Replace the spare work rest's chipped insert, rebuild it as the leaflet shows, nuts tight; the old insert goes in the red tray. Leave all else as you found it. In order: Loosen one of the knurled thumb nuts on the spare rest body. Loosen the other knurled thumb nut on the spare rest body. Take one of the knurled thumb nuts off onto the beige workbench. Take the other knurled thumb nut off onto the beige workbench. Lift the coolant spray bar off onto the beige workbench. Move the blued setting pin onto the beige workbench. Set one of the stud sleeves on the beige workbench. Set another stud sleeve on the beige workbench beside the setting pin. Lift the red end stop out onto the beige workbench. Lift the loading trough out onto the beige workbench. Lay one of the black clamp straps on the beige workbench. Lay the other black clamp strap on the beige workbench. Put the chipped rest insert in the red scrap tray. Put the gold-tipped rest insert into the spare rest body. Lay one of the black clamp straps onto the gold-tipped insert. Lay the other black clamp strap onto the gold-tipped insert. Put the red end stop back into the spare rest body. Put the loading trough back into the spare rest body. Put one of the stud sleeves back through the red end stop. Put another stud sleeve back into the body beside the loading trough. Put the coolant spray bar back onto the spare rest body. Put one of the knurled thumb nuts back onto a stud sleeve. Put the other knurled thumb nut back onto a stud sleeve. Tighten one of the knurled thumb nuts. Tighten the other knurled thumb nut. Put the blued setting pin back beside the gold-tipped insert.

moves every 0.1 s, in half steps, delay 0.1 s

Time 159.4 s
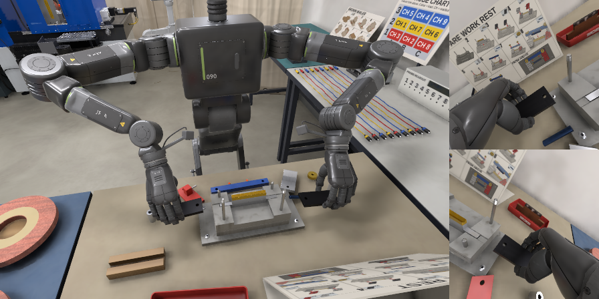C539 R464630354515599503525499403040t516521624i520576625m504575625r487575622l473572609e381556404 L565630362487599498490501599040t515482625i521427626m504427626r488427622l472432610e622566445

R553426499497426506500e522454488 L443426498499574496500
R555454500497422504500e534468478 L441454498499580496500
R557468502495418503500 L439468499497582495500
R559476502493418503500e537530464 L439474499497582495500
R562478505493412503500e545562455 L433478502497588495500
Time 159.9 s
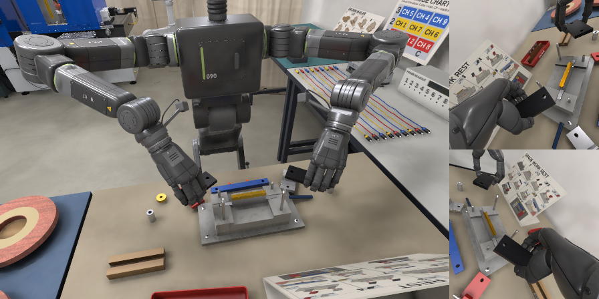C539 R477613354506600508576500435040t516521624i520576625m504575625r487575622l473572609e387545400 L552613362492600504550500587040t514482624i521427626m503427626r488427622l472432610e619558440

R564480507494406501500e562558450 L429478502495594495500
R560482507492408499500 L431482502494590497500t502467490r500504499
R554486505492420499500 L440486504494580499500
R538494505494446499500 L461494503496556501500
R517508505498474500500t500538486i500478495 L483508505498526500500e479508480
